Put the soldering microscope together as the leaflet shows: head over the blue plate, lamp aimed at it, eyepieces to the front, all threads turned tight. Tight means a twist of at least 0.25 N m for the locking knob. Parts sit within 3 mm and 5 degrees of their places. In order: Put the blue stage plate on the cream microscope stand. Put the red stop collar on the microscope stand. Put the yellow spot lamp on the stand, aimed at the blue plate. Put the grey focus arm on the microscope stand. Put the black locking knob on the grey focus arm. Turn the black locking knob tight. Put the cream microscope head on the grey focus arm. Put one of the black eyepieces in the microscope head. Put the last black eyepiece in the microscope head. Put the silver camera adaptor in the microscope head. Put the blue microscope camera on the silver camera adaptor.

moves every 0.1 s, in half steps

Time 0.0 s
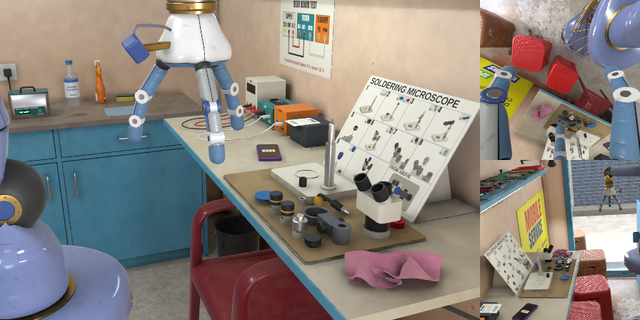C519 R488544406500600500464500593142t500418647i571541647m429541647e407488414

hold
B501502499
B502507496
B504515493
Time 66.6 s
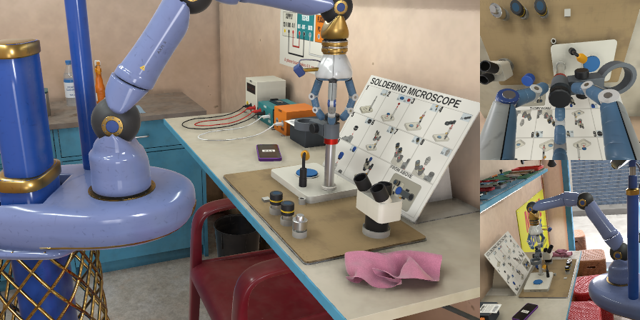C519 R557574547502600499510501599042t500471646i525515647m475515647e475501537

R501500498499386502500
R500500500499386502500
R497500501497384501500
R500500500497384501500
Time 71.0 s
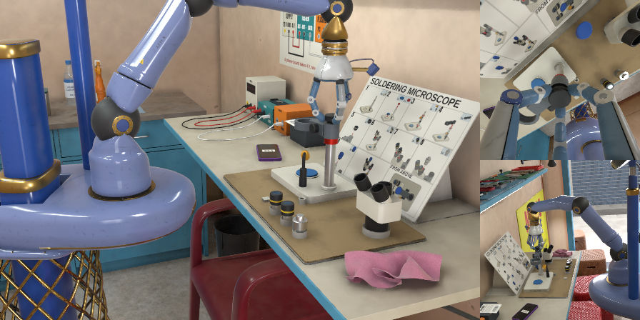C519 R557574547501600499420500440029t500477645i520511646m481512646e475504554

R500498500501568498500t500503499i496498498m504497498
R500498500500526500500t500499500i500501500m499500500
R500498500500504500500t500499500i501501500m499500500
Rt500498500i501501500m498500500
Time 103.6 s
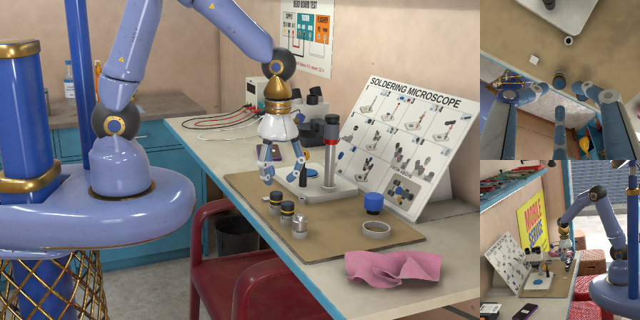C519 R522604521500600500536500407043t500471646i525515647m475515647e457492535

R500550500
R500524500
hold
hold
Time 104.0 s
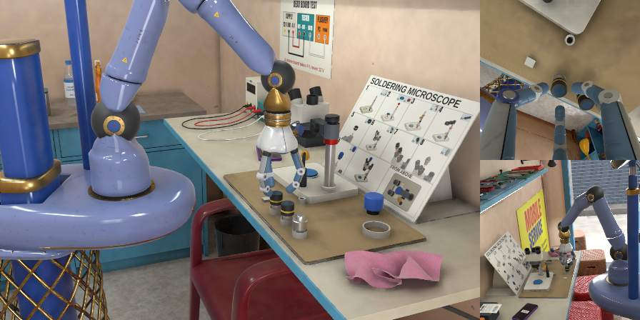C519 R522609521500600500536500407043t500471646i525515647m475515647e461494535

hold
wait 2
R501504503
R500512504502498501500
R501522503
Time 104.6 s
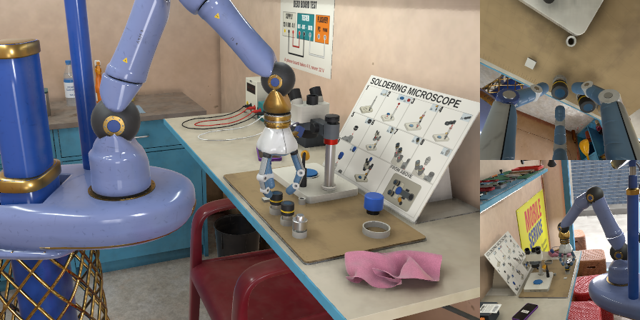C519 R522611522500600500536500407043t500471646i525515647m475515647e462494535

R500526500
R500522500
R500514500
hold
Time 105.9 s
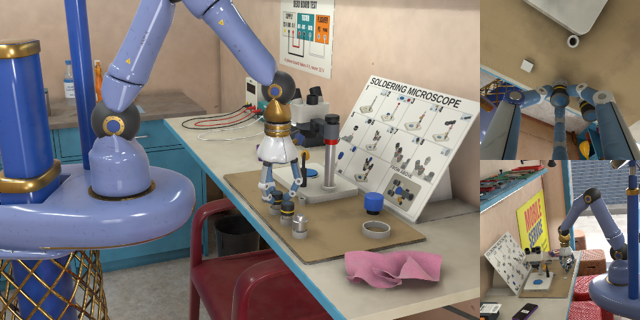C519 R522615522500600500537501407025t500479646i518510646m482510646e465496535

Rt500509496m511494495
hold
hold
R500474500m511493495
R500448500
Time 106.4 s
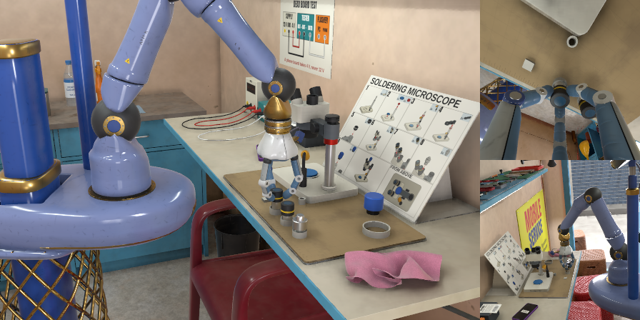C519 R522612522500600501536501407025t500480646i518510646m482510646e464495535

R498418503
R496402510497500501500
R487398532494500498500
R476406556489502495500
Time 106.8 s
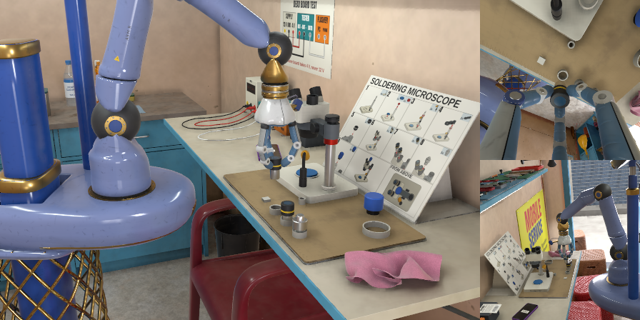C519 R520592526502600498536497407025t500480646i518510646m482510646e451490535

R467420578484502495500
R464432591483502494500
R462438597481500493500
R464440598481500493500
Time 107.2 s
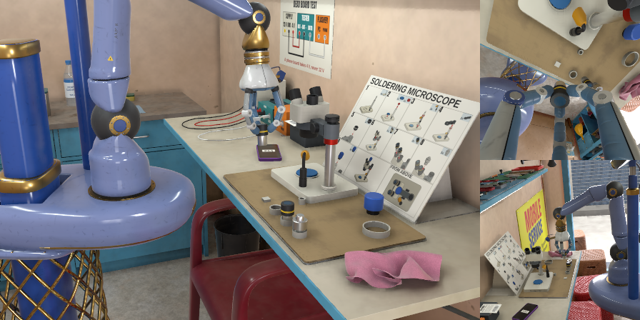C519 R513578544508598485535483408025t500480646i518510646m482510646e435488534

R472440600479502492500
R483440601479502492500
R502438601479502492500
R521438597479502492500
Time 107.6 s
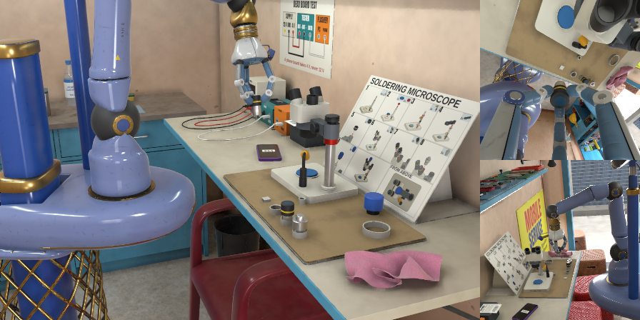C519 R511564565514594470532467411025t500480646i518510646m482510646e435488537

R550442586481500493500
R570448576483500494500
R582456564484500492500
R583464553485500493500
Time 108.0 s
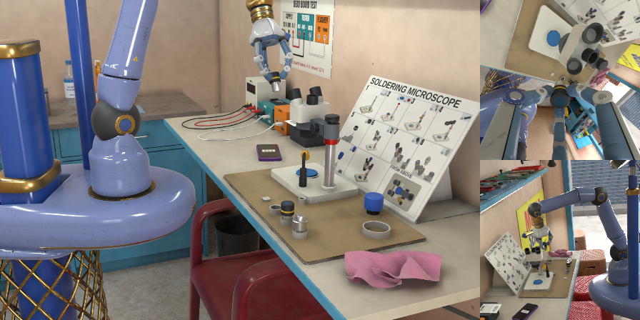C519 R525554580518589459530455416025t500480646i518510646m482510646e450492550

R565484532490500494500
R545504512493500496500
R522508500
hold
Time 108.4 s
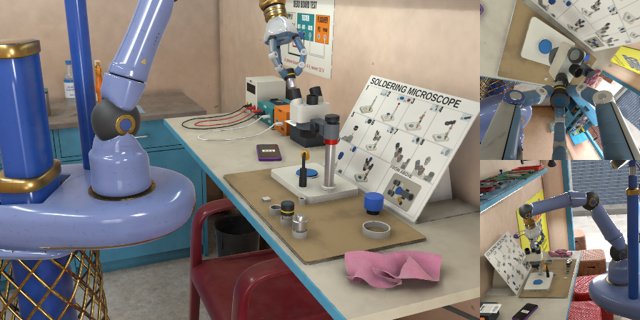C519 R533553582520587455528451418025t500480646i518510646m482510646e459496557

hold
hold
R503500499
R504502498
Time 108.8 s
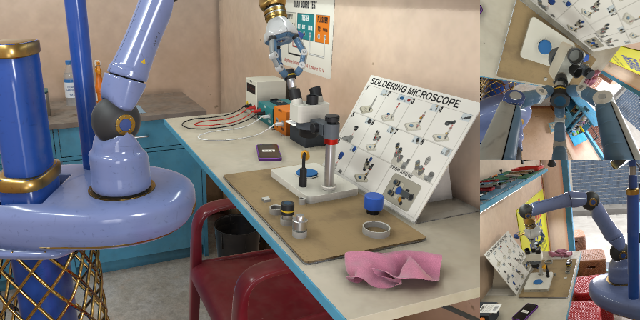C519 R533553582520587455528451418025t500480646i518510646m482510646e459496556

R503506495499500502500
R503510492
R505514492
R505516492
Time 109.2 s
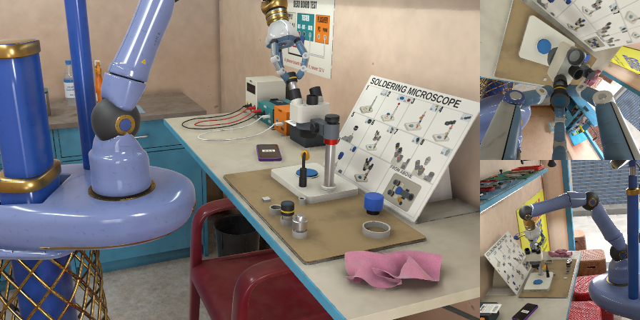C519 R534556581520587455529451418025t500480646i518510646m482510646e459497556

R504518490
R502518489
R503514492
R503510495
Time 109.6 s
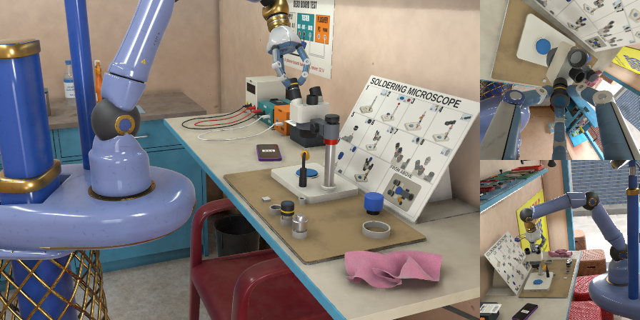C519 R535559579520587455529451418025t500480646i518510646m482510646e460496556

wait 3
Rt500505499i495496498m505496498
Rt500501500i499500500m501500500
Rt500499500i501501500m499500500
Rt500498500i501501500m499501500
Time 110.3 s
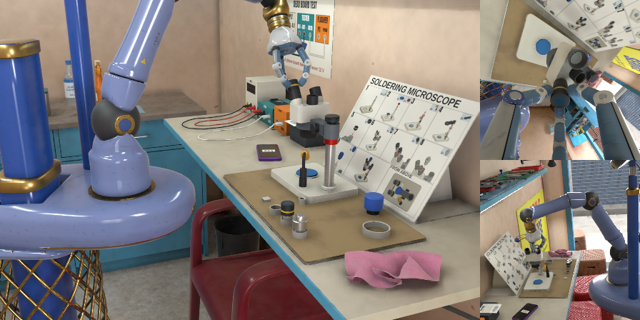C519 R535560579520587455529451418027t500478646i519511646m481511646e460497556

Rt500498499i502501499m498501499
Rt500497500i502501500m498501500
Rt500498500i502501500m498501500
Rt500498500i503501500m497502500
R497488505t500498500i503502500
R491470513i502501501m498501501
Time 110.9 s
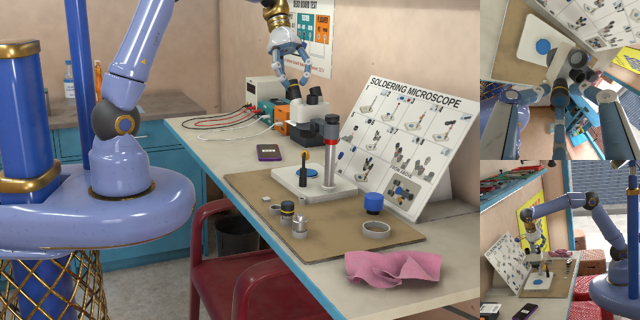C519 R535559579520587455529451418036t500474646i522513646m477513646e460497556

R488454504502500501500t500497501i502502501m498502501
R489446476508500503500
R490454437513500506500i501501500m499501500
R491474406518500509500t500499500
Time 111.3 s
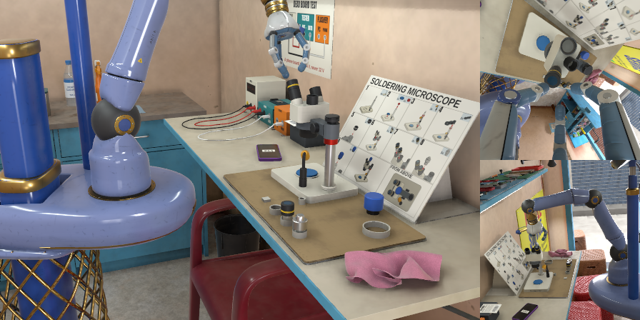C519 R533549575518589459530455416040t500472647i524514647m476514647e456494551

R492492390520500510500
R491498383520500510500
R491498383521498508500
R491498383522498510500
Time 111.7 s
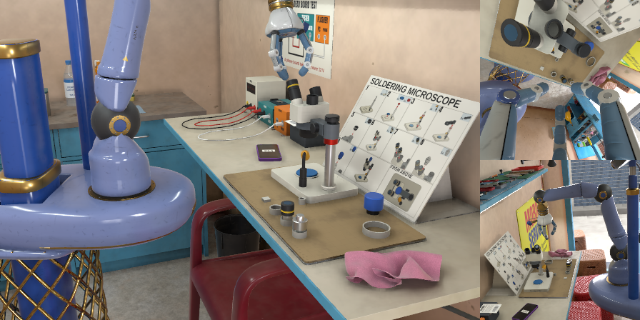C519 R531548551512595473533470411041t500471647i525514647m475515647e447490540

R491498383521500511500
R493500381520500510500
R491502383520500510500
R491506383521498508500
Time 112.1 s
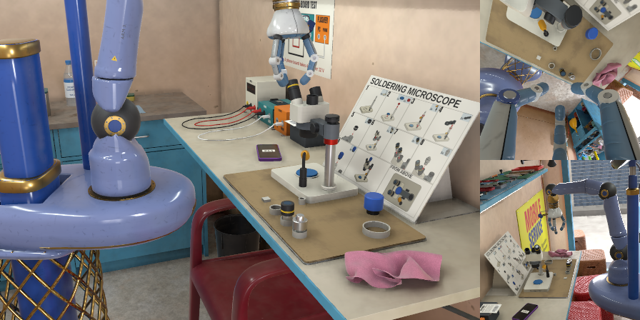C519 R529549527505599488535487407041t500471647i525514647m475515647e444489534

R494526394518498509500
R495556411515500507500
R496584438511500505500
R497602467
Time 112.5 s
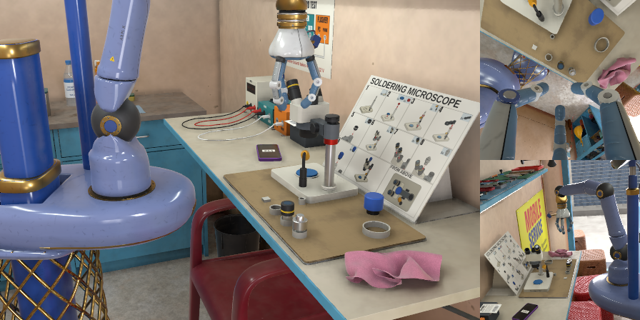C519 R528559509500600500536500407041t500471647i525514647m475515647e449490531

R499610487502500501500
R499612497
R500614500
R501614503
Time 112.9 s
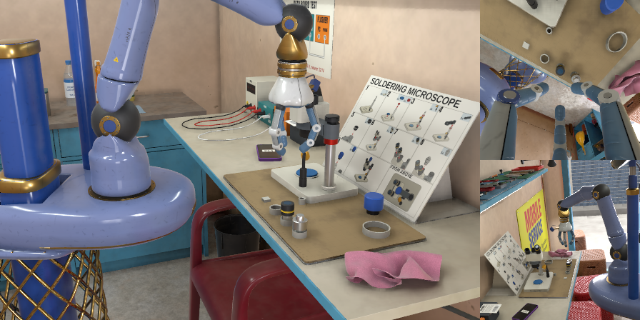C519 R528583507499600501536501407041t500471647i525514647m475515647e455492530

R501610503
R501602503
R499584502
R500558500
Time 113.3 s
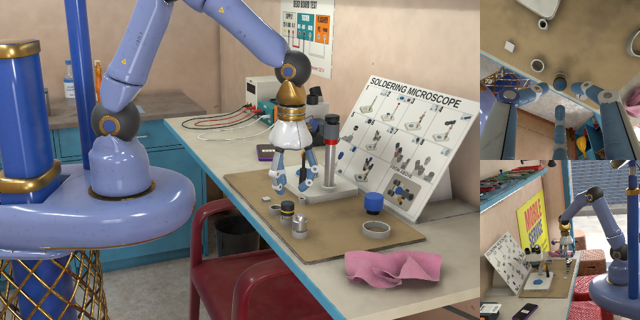C519 R528604507499600501536501407041t500471647i525514647m475515647e464495529

R500534500
hold
hold
hold
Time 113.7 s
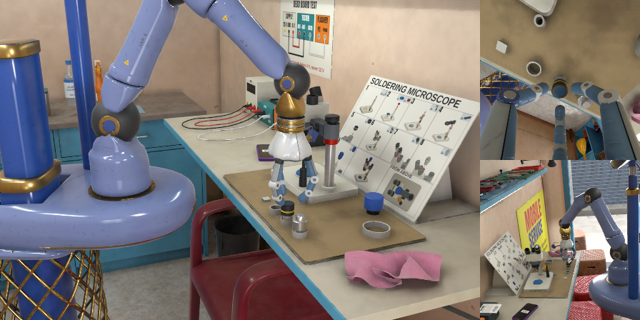C519 R528609507500600501536501407041t500471647i525514647m475515647e467497529

hold
R500506500
R498514499
R498524499
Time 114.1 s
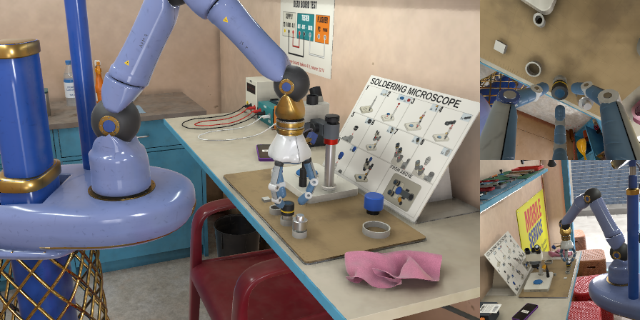C519 R528611507500600501536501407041t500471647i525514647m475515647e467497529

R500528500498500499500
R500522500
R500514500
hold
